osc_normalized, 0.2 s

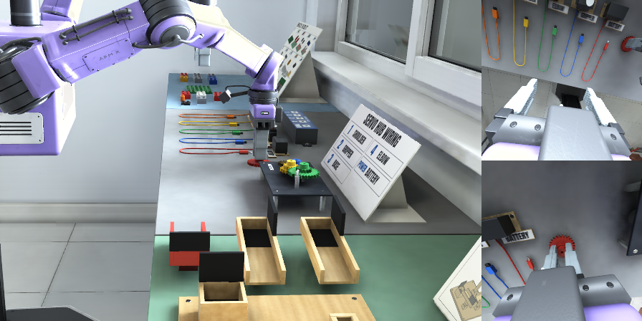R 568 -27 28, 0 0 -100, -7 -100 0, 17. L 450 206 217, 0 0 -100, 0 -100 0, 94. Base. Camera 283 -1364 419, 17 94 -29, 99 -16 4

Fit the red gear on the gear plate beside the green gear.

[0.000, -0.019, 0.088, 0.000, 0.000, 0.000, 0.98, 0.000, 0.000, 0.000, 0.000, 0.000, 0.000, -1.00, 0.000, 0.000, 0.000]
